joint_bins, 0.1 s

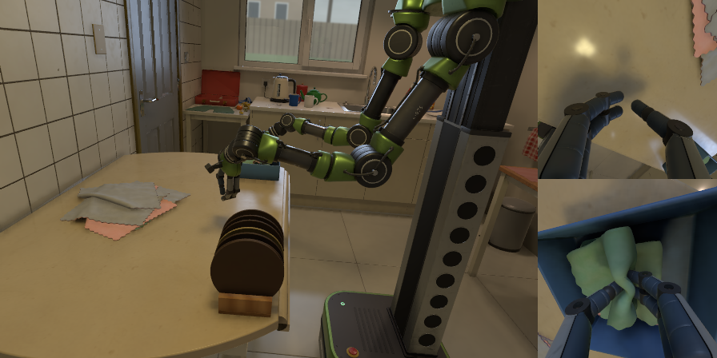R joints 28 9 87 28 -48 145, 593 -430 830, 24 0 -97, -97 4 -24, 0, tips 0 -11 146, 12 6 148, -12 6 147. L joints 3 20 84 43 -70 125, 666 149 902, 15 -19 -97, 63 -74 24, 10, tips 0 14 146, 12 -13 147, -12 -13 147. Torso joints 656. Base. Camera 490 1120 1342, 4 -93 -36, -100 -6 6

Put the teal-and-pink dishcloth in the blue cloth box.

127 127 130 124 130 133 0 128 128 128 128 128 128 128 128 128 128 128 128 128 128 128 21 128 128 128 128 128 128 128 128 128 128 128 128 128
